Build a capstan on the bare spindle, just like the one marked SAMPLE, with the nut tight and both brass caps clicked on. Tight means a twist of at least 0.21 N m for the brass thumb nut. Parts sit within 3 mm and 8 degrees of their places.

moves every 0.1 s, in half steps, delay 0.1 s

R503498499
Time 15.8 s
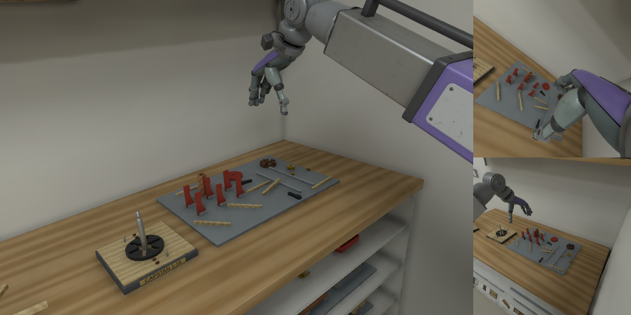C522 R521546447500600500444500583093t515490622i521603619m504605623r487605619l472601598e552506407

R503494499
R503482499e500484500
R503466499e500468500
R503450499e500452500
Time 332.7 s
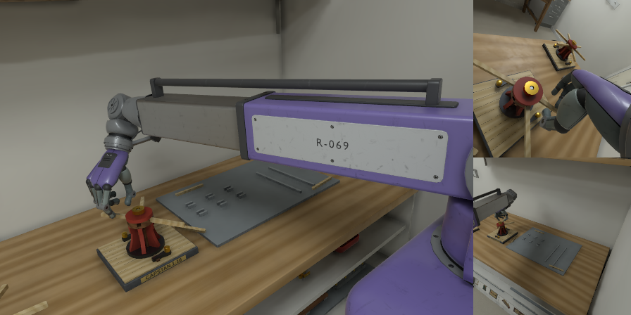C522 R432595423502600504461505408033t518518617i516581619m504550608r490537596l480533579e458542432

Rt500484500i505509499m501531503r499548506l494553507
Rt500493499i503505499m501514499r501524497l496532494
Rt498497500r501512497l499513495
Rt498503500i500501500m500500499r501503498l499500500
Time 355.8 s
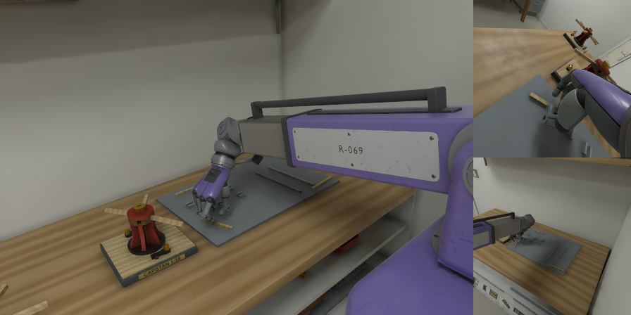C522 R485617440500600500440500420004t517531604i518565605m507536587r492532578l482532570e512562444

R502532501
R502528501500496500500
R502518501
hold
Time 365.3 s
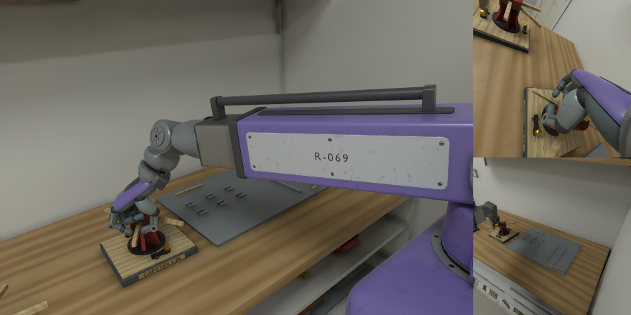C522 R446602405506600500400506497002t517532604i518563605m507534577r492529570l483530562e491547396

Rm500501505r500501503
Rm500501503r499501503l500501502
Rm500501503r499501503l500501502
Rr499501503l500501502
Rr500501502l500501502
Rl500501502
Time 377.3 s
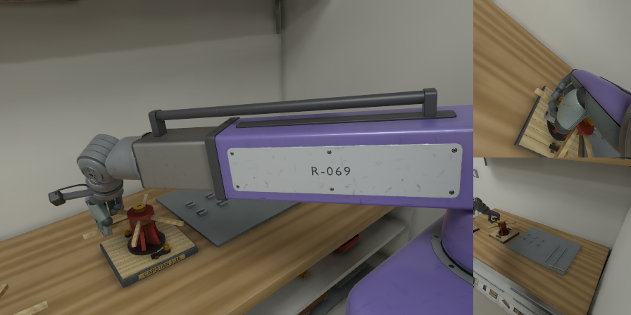C522 R427601408502600498445503584000t517538603i519557603m507532571r492528565l483531557e468548379

R509498504
R514498508
hold
hold
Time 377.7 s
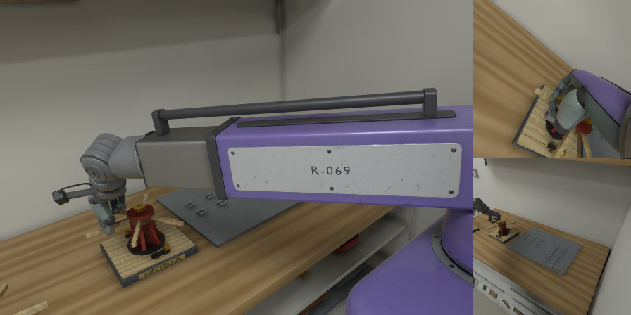C522 R428601409502600498446503584000t517538603i519557603m507532571r492528565l483531557e469548379

hold
R504498502
R506500505500502500500
R510500507500504500500
R509500509500504500500
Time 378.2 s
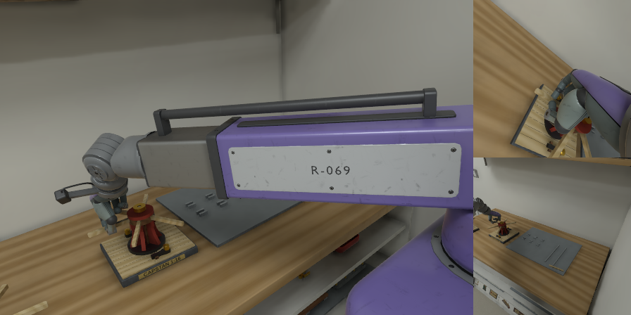C522 R429601410502600498446503584000t517538603i519557603m507532571r492528565l483531557e470548380

R511500509
R511500509500502500500t501502499
R509500504t500501500i500499500r500500499
Rt500499500i500501500r500500499
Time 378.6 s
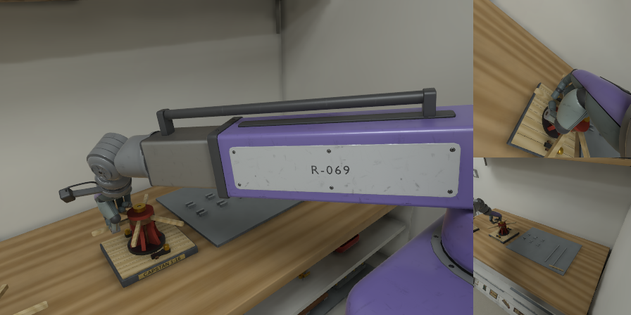C522 R430601411502600498448503585000t518538603i519557603m507532571r492528565l483531557e471548381

Rr499500500
Ri500501500r499500500
Rt500499500i500501500r500500499
Rt499496501i499503501r501500500
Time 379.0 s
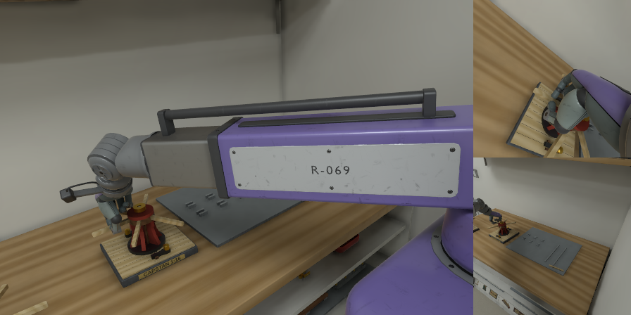C522 R431602411502600498448503585000t518537603i519558603m507532571r492528565l483531557e471548381

Rt499494500i499505501m500500503r500500503l500500504
R502498501t500496500m500501507r500501506l500500505
Rl500501509
Rm500503510l500501506
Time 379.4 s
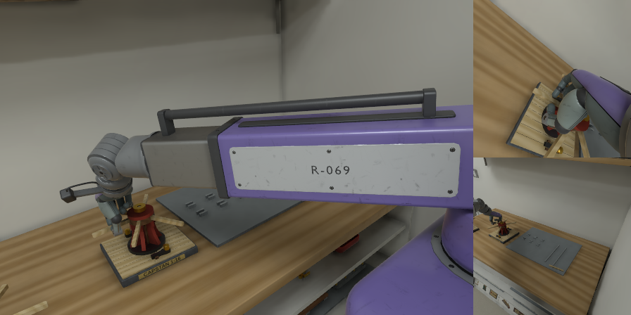C522 R431602412502600498448503585001t517532603i518563604m507532574r492529568l483531560e471548381

Rr499501503
Rm500502506r499501503l500500502
Rr499501503l500501502
Rm499501503r500501503l500501502
Rr500501503l500501502
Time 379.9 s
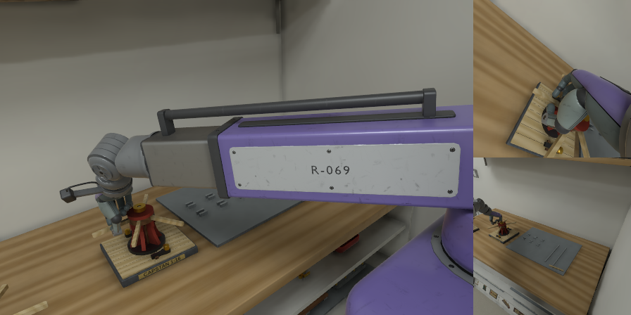C522 R431602412502600498448503585003t518532604i518564604m507535584r491531575l482532566e471548381

Rm500501502l500501502
Rm500501501l500500504
R504488502t500499500i500501500l500500503
R504472502l500500501
R520454518l500500501
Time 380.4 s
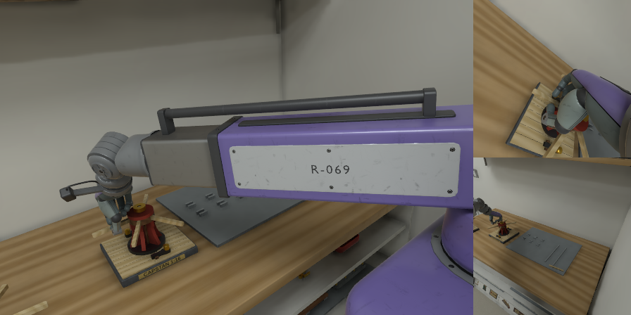C522 R431601412502600498448503585004t518531604i518564604m506536586r491532578l482532570e471548381

R548442549499498502500
R577450577500496500500
R594472592500496500500
R602498593502496501500
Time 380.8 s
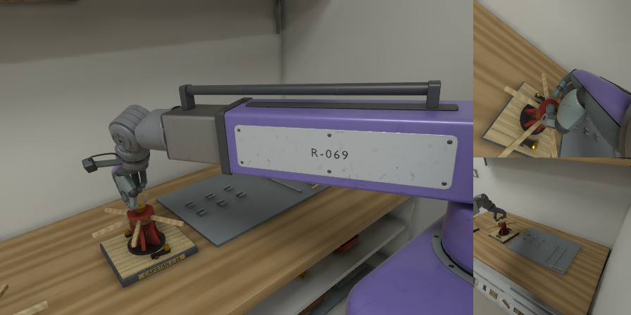C522 R441591422501600497446503584005t518531604i518565605m506536587r491532578l482532571e479540388

R605514592502494501500
R609522590502494501500
R612526587
R615526581503496499500
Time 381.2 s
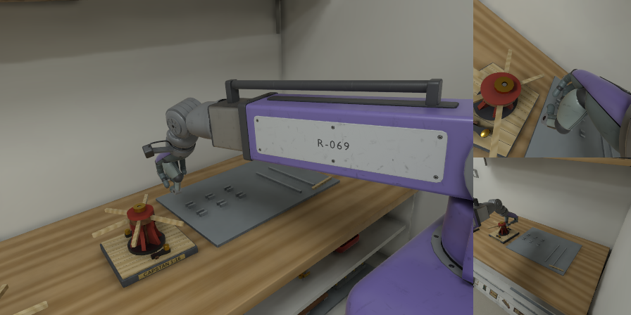C522 R462594440501600498443502582005t518531604i518565605m506536587r491532578l482532571e497542403

R617526580503496499500
R619526577500494500500
R622526574500496500500
R622526569503496499500
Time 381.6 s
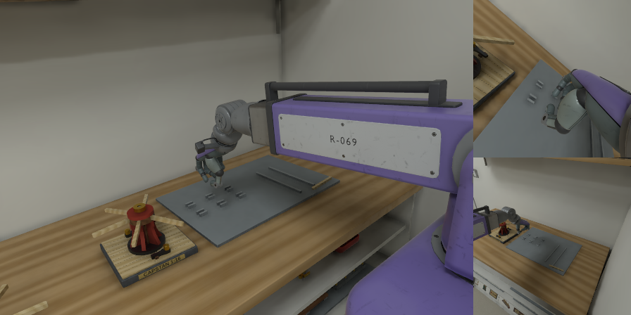C522 R485600456500600498440502580005t518531604i518565605m506536587r491532578l482532571e517546415

R622526565503496499500
R626526562503496499500
R626526560500496500500
R629528555500496500500
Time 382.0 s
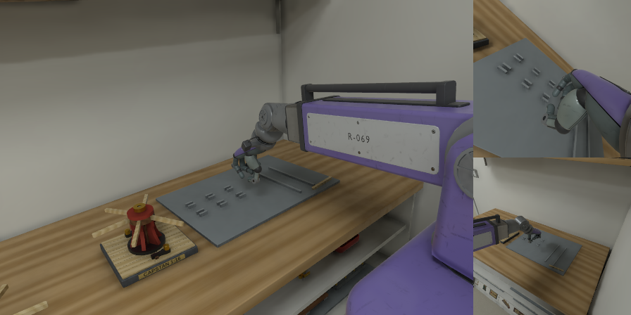C522 R506604468500600499438501579005t518531604i518565605m506536587r491532578l482532571e537551426

R630526553501494498500
R630526547503494499500
R631526545
R631526540501496498500
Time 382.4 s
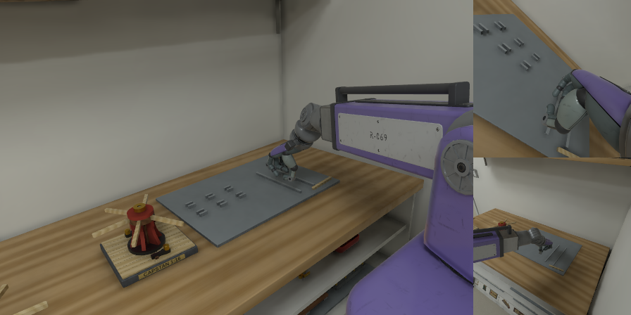C522 R535611480500600500435500576005t518531604i518565605m506536587r491532578l482532571e558556436

R633526537501496498500
R615524528500496500500
R586516520
R550508510501498498500
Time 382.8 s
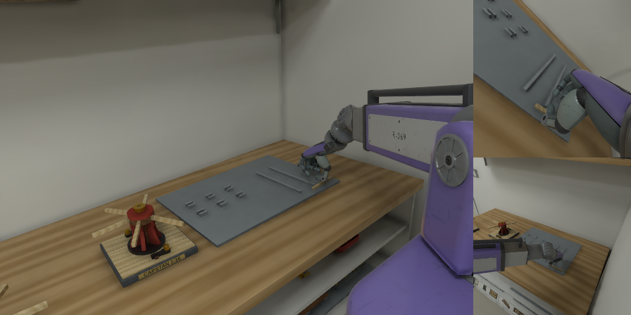C522 R559616486499600500433499574005t518531604i518565605m506536587r491532578l482532571e579560443

R522504504
R504500500
hold
hold
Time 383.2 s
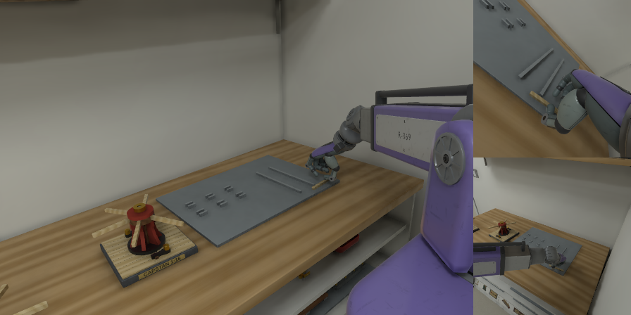C522 R563617488500600500432500574005t518531604i518565605m506536587r491532578l482532571e585561445

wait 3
R499500497
hold
R498500499
hold
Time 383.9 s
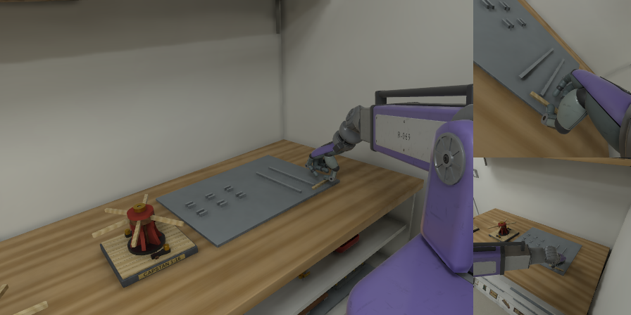C522 R563617487500600500432500574005t518531604i518565605m506536587r491532578l482532571e584561445

hold
hold
R501512498
R501526498
R501532498
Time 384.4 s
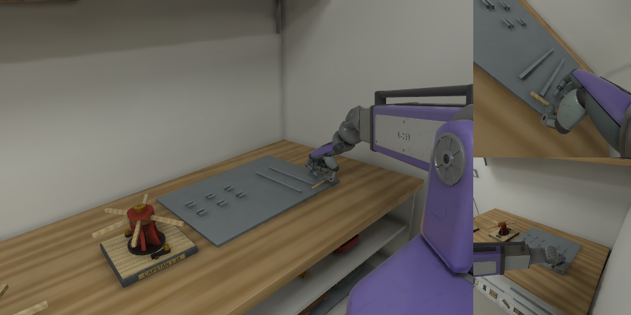C522 R563618487500600500432500574005t518531604i518565605m506536587r491532578l482532571e584562445

R500528500500498500500
R500518500
hold
hold
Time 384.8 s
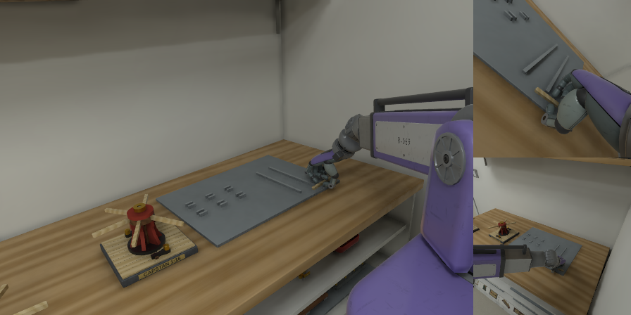C522 R563623487500600500432500573005t518531604i518564603m506536587r491532578l482532571e584566445

Rt500502500i500499501l501500500
Rt500504499i500497500m500499496r500499496l501499497
Rt500505499i500496500m500498496l502499496
Rm500498496r500499496
Rt500503499i500497500m500498496r500499496l502500496
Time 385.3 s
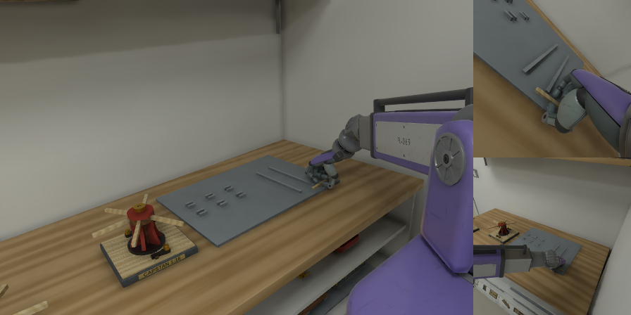C522 R563623487500600500432499573000t518534603i519562603m506535584r492531576l482531568e584567445

Rt500503499m500498496r500499496l501499496
Ri500497500m500499496r500499496l501499496
Rt500503500m500499496r500499496l501499496
R501496498i500497500m501499496r500499496l501500497
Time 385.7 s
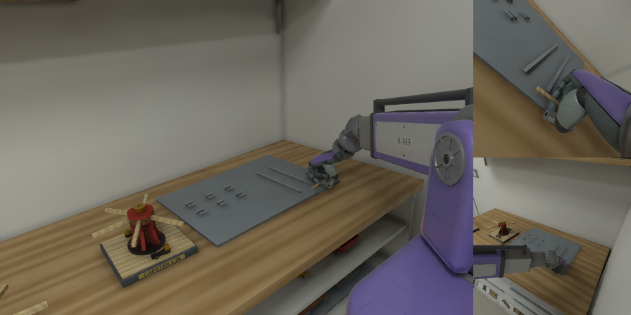C522 R563623487500600500432500573000t518538602i519559602m506533579r492530572l483530563e584567445

R501482498t500503500m501499496r500499496l501500497
R501472498t501504499i501497499m500499496r500499496
R501466498i501496498m500500497r500500496l500501498
R500472500t501504498m500500497
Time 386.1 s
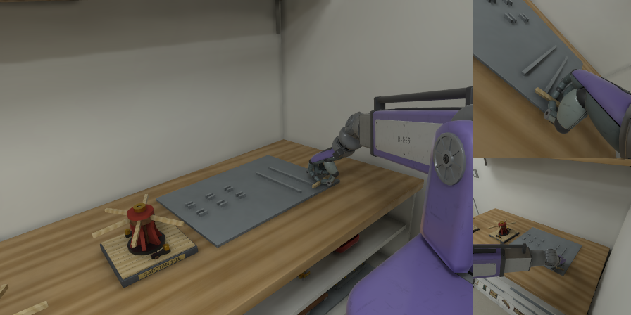C522 R563621487500600500432500573000t517539603i519558603m507532574r492528567l484530559e584564445

Rr500500497l500501499
R500496500t500505498m500501498r500500497
hold
hold
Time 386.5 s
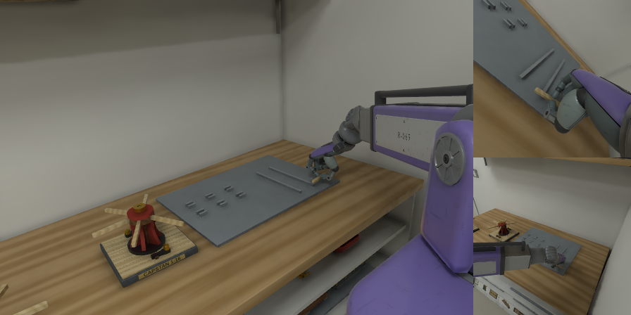C522 R563617487500600500432500573000t518539603i519558603m507532571r492528564l483531557e584562445

R481492493498502499500
R458486487
R419482476498504499500
R390482467500506500500
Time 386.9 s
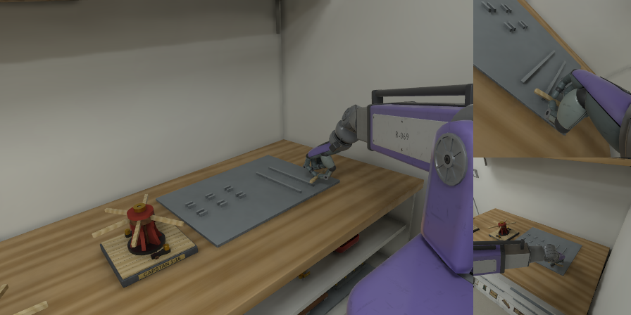C522 R559616486500600499432501574000t517539604i519558603m507533570r492529564l483531556e581560444

R372480457500506500500
R368480452498506499500
R368480448498506499500
R369482444498506499500
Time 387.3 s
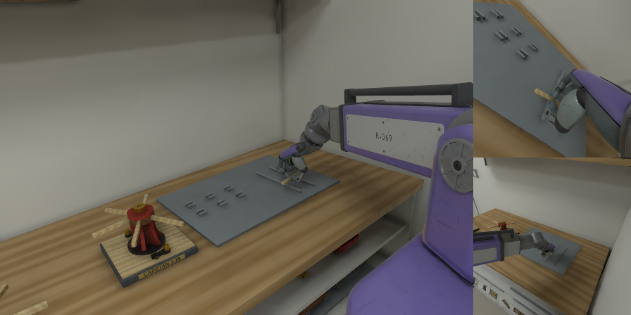C522 R536612479501600498435502576000t517539604i519558603m507533570r492529564l483531556e561557436

R372482439500506500500
R373480435499506502500
R377480432497506501500
R380480430
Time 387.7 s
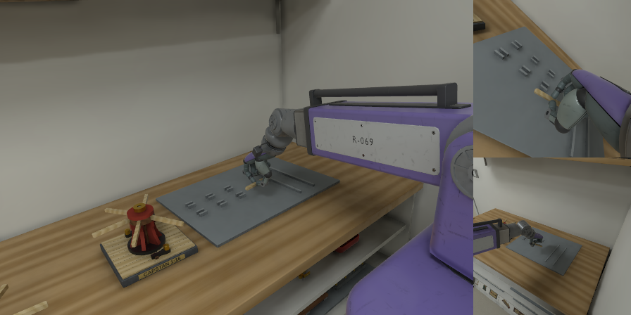C522 R510609467502600498439503579000t517539604i519558603m507533570r492529564l483531556e539554426

R382482426498504499500
R382480422498506499500
R385480419497506501500t502505497i500497499
R391482417497506501500
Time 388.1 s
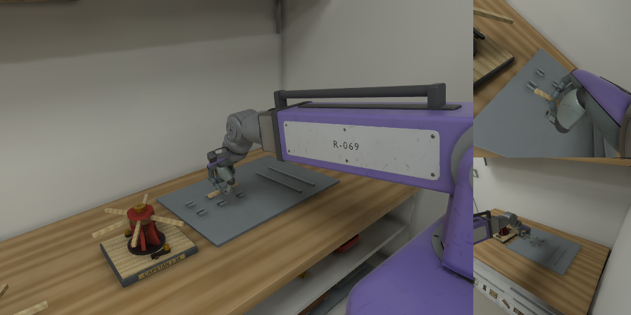C522 R489606454503600497441505581000t517539604i519558603m507533570r492529564l483531556e519550414

R403484420497506501500
R419484432
R442488449497502501500
R464492468
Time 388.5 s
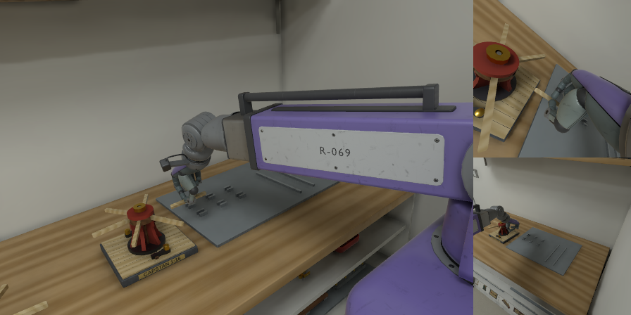C522 R466602437504600495445506584000t518540603i519558603m507533570r492529564l483531556e502548402

R485496484
hold
R503498499
hold
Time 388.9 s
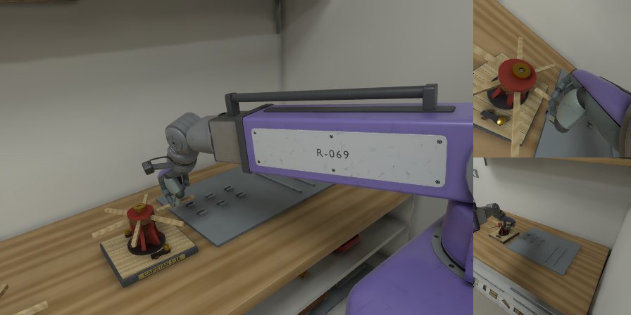C522 R461601432504600495446506584000t518540603i519558603m507533570r492529564l483531556e497547399

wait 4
R502498501500502500500
R504498502
hold
hold
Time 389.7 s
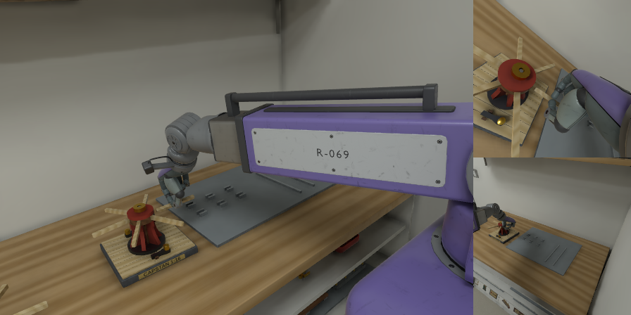C522 R461601432503600494446507584000t518540603i519558603m507533570r492529564l483531556e497547399

hold
R518508508500510500500
R536520519500526500500
R560538532500548500500
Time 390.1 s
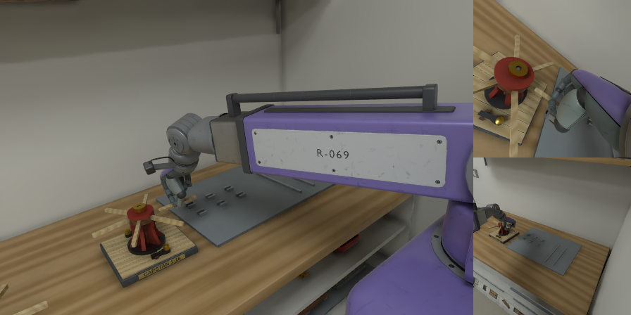C522 R463602434503600494450507586000t518540603i519558603m507533570r492529564l483531556e498547399

R580552541502564501500
R594562543502574501500
R595562542503574499500
R576550531501560498500
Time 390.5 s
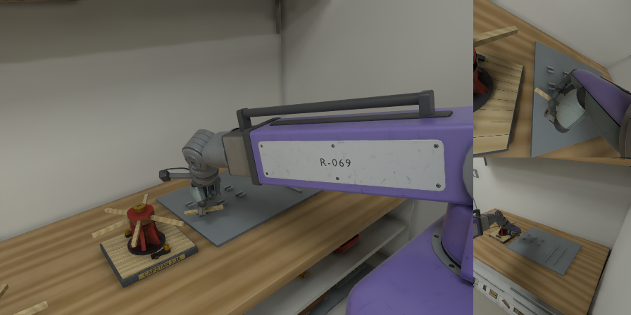C522 R478613441500600493491507599000t518540603i519558603m507533570r492529564l483531556e503555401

R553536520501540498500
R529518509501522498500
hold
hold
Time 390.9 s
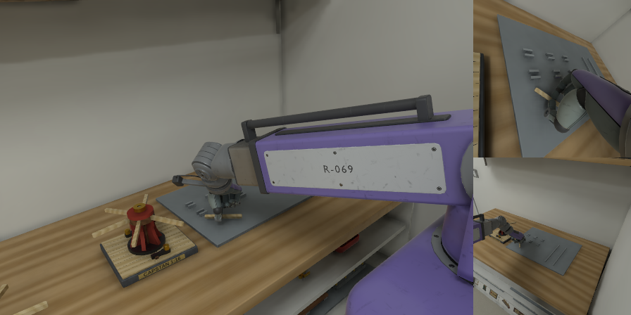C522 R487620445498600494516506598000t518540603i519558603m507533570r492529564l483531556e506562403

Rt500504497i501496498
hold
hold
R500506500
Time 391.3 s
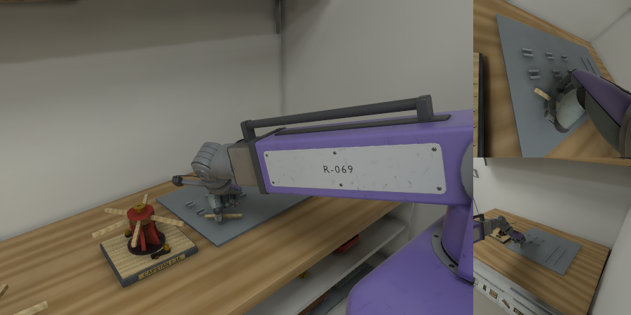C522 R487620445499600494516506598000t518540603i519557603m507533570r492529564l483531556e505562403

R500514500
R501516498
R503514499
R503508499
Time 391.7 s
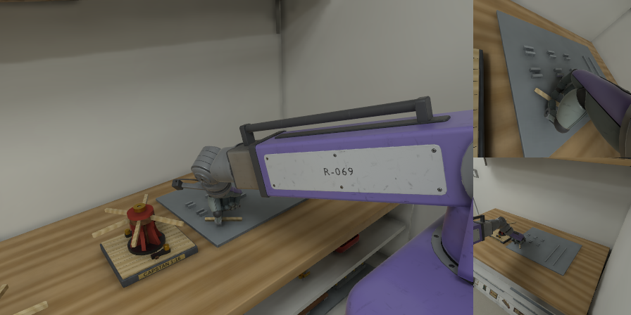C522 R487622445499600494516506598000t518540603i519557603m507533570r492529564l483531556e505564403

hold
R503506499498500499500
hold
hold
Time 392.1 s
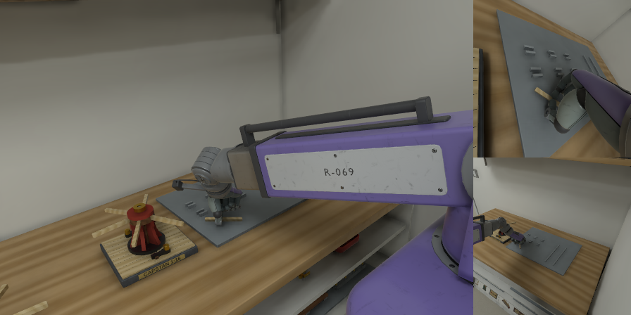C522 R487622445499600494516506599000t518540602i519558603m507533570r492529564l483531556e505564403

Rt500502499i500498499r500500499
R502506501t500500501i500500501r500499500
Rt500499500i500501500r499500500
Rr500500499
